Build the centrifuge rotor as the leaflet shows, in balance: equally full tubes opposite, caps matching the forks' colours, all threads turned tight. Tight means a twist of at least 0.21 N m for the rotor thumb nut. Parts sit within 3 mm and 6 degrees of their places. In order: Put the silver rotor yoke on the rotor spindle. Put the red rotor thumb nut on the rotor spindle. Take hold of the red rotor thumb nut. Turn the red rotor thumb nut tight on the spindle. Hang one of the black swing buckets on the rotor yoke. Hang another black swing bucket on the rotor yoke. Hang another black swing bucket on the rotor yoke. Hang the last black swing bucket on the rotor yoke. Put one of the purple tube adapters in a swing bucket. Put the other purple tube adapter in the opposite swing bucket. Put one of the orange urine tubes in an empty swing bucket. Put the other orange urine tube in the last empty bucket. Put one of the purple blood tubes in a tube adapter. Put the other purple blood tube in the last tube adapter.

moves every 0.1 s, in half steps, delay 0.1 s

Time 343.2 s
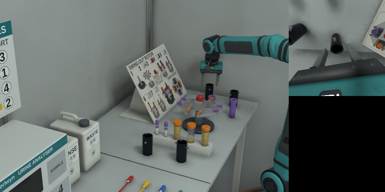C523 R590700754502598517401500513062

R500514502
R500506500
hold
hold
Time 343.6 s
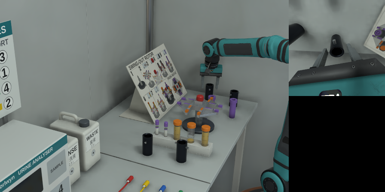C523 R590703754502598517401500513062

R502498498500500500475
hold
hold
hold
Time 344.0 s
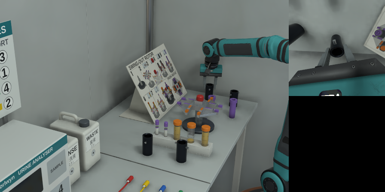C523 R590704754502598517401500513042

hold
R502498498500500500490
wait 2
R502488498
R500478498
R495466491500502500500
R489456479500504500500
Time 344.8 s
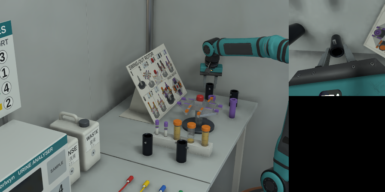C523 R590702754502599517401500513041

R476442457502508500500
R462430435500510500500
R449424415500514500500
R441422402500514500500
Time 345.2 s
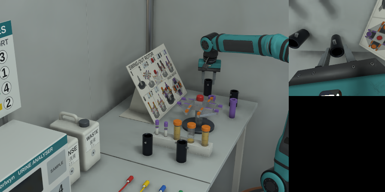C523 R586693748503598517402500517041

R437424394500516500500
R435424387500516502500
R434430384499516502500
R433434383499516502500
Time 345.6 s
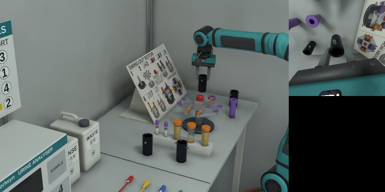C523 R576682731505598518403500526041

R433440382498516501500
R432444381498516501500
R432452377498516501500
R432460375498516501500
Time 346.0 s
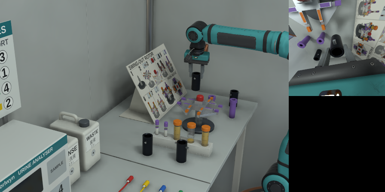C523 R567673715506598517406500533041

R435474379498514501500
R441486388498512501500
R452498403498510501500
R462506421498510501500
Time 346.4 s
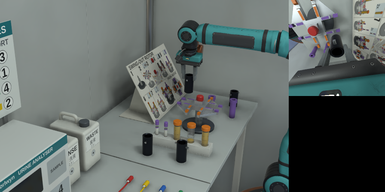C523 R556669696507598517409499541041

R474510444
R483510464
R490506480500502500500
hold
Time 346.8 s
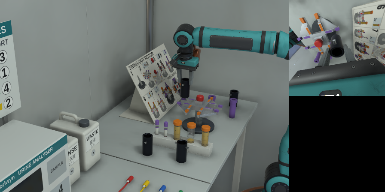C523 R551670685508598516411500545041

hold
R502498499
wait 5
R503498501
hold
hold
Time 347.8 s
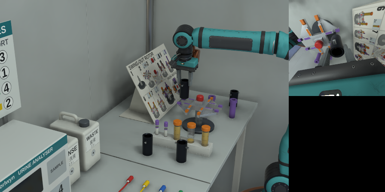C523 R550671685508598516411500545041

R503500501
R503504501
R503510501
R502516499
R502520499
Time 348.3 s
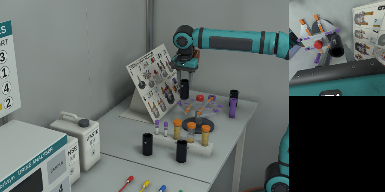C523 R550672685508598516411500545041

R504524498
R504530498
R502538499
R502548499
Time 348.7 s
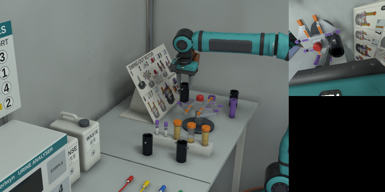C523 R550676685508598516411500545041

R502554499
R502554499
R502552499
R502544499
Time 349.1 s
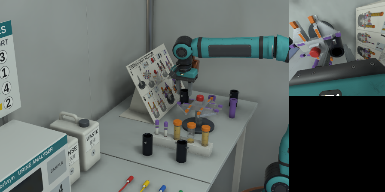C523 R550684685508598516411500545041

R503536501
R503526501
R502520499
R502514499
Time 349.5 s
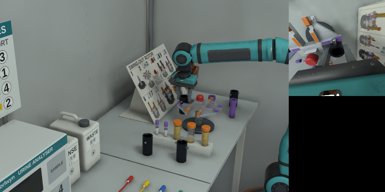C523 R550691685508598516411500545041

R502510499
hold
hold
hold
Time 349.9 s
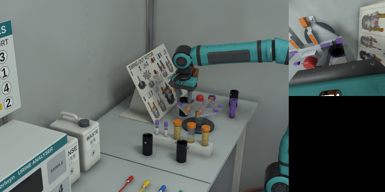C523 R550693685508598516411500545041

R502500499500500500511
hold
hold
hold
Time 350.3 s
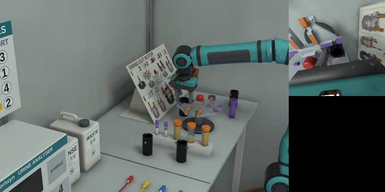C523 R550694685508598516411500545052

R502496499
R502488499
R502478499
R502464499
R500454496
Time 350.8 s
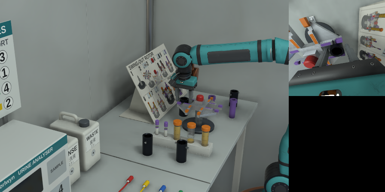C523 R550693685508598516411500545052

R489456479
R473464455498496501500
R453478425495494503500
R438486399493492504510
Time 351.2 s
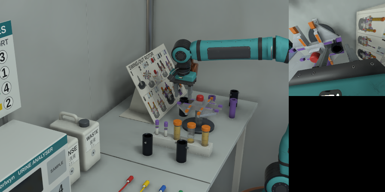C523 R548686681507598516410499545052

R428492381491490504500
R424496373491490504500
R423500371491490504500
R423504372491490504500
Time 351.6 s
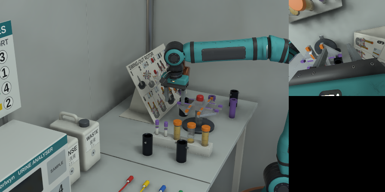C523 R537685663505599512408500540062

R425506371489490505500
R425512371489490505500
R427518370489490504500
R430528373489490504500
